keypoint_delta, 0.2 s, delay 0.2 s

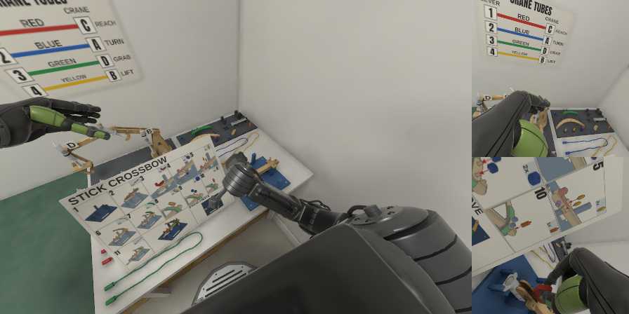R 29 491 352, 46 83 32, -55 -2 83, 0, tips 16 36 124, 17 55 126, 6 45 63, -10 43 56, -22 42 51. L -310 215 293, 61 62 49, 63 -1 -78, 96, tips 15 12 123, 21 -106 124, 4 -106 125, -13 -107 122, -28 -104 102. Base. Head -24 49. Camera 624, 0 75 66, 100 0 0

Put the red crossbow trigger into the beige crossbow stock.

R496508503506496495506497496t501510497i501491497m500500500r500499500l501500500 L500500500r500500500 B500500500
